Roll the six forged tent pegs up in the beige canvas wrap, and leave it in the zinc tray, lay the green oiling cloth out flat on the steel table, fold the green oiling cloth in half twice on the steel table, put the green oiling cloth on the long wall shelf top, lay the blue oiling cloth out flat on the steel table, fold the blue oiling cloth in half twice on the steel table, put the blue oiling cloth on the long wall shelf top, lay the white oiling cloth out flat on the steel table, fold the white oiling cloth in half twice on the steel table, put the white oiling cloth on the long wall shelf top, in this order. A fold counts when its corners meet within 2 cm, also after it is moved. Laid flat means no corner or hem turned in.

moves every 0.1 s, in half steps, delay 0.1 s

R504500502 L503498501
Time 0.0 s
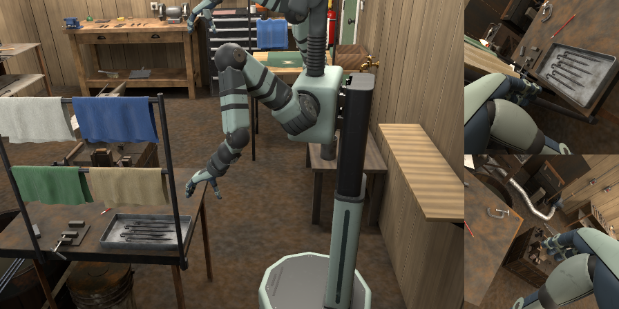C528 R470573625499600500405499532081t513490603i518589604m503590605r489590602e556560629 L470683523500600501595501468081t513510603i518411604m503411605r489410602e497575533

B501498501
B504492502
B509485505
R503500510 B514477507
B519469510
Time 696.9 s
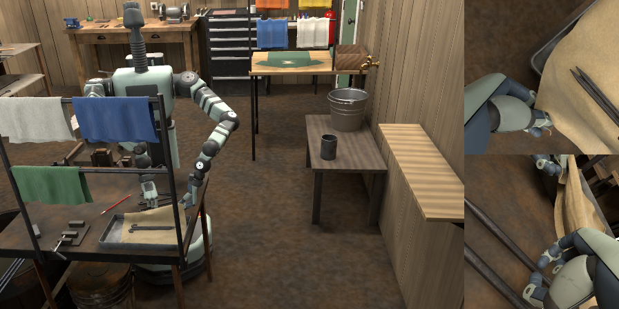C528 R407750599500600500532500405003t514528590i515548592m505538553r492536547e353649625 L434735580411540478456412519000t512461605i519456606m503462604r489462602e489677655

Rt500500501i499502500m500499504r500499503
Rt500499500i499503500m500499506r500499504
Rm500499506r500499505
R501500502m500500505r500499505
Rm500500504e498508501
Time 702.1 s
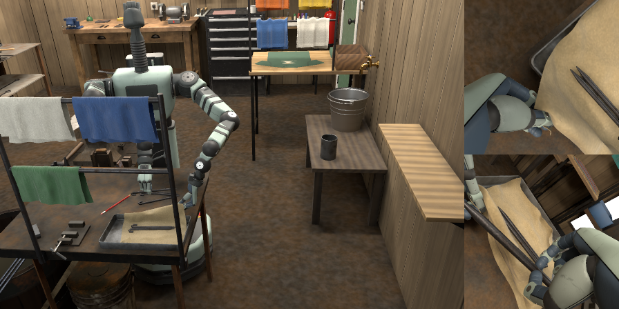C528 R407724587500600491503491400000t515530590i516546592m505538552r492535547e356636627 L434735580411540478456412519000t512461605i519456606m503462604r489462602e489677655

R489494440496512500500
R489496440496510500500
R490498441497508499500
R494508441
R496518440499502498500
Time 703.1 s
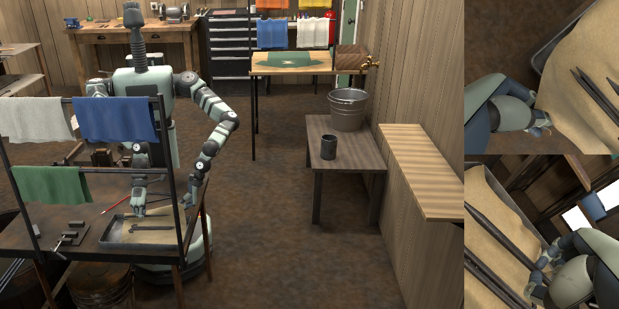C528 R405734558499599488494488401000t515530590i516546592m505538552r492535547e363652628 L434735579411540478456412519000t512461605i519456606m503462604r489462602e489677655

R503532498
R504532500
R505532502
R501528502
R501522502
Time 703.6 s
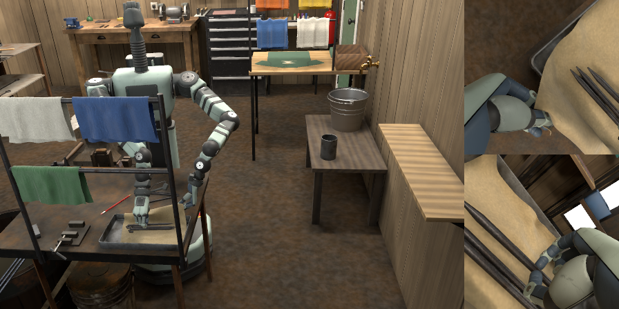C528 R406742558499599488494488401000t515530590i516546592m505538552r492535547e367659630 L434735580411540478456412519000t512461605i519456606m503462604r489462602e489677655

R501514502
R499508503t502504498i501494496r499501499
hold
hold
hold
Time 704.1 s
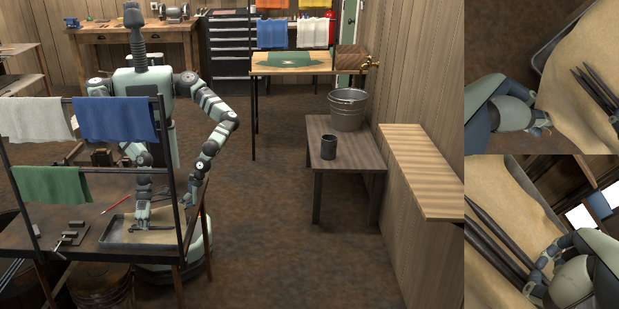C528 R407746557500599488494488401000t516529590i517546592m505538552r491536546e369664632 L434735580411540478456412519000t512461605i519456606m503462604r489462602e489677655

hold
hold
R496496505
hold
hold
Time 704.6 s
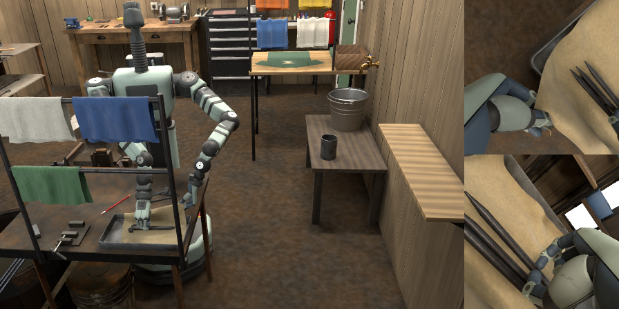C528 R407746558500599488494488401000t516529590i517546592m505538552r491536546e369663632 L434735580411540478456412519000t512461605i519456606m503462604r489462602e489677655

hold
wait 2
R496498505t500502499i500497498
Rt499500500i500499500
Rt500499500i500501500
hold
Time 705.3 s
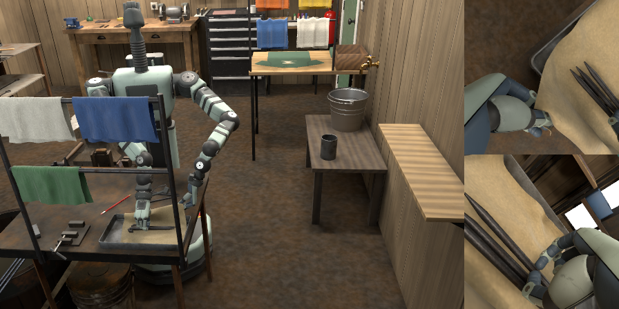C528 R407746558500599488494488401000t516529591i517545592m505538552r491536546e368663631 L434735580411540478456412519000t512461605i519456606m503462604r489462602e489677655

Rt500498500i500505500m500499503r500499503
Rt499499500i499505500m500499506r501498505
R497498502t499500500m500498506r501498506
Ri499501500m500500506r500499505
Rt499498500i499503500r500499504
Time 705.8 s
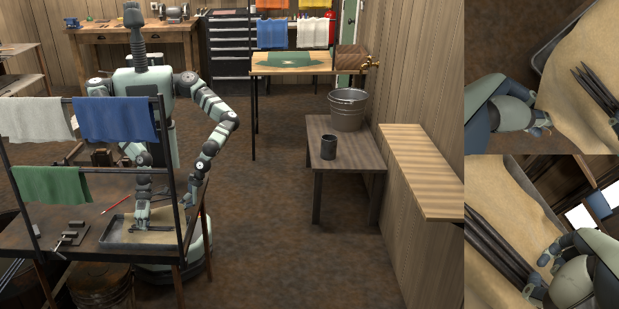C528 R407746558500599488494488401003t515528591i516551592m505536558r492534552e368663632 L434735580411540478456412519000t512461605i519456606m503462604r489462602e489677655

Rm500500503
hold
hold
R498496504t500499500i500501500
R498492504t500499500
R495480503t500499500
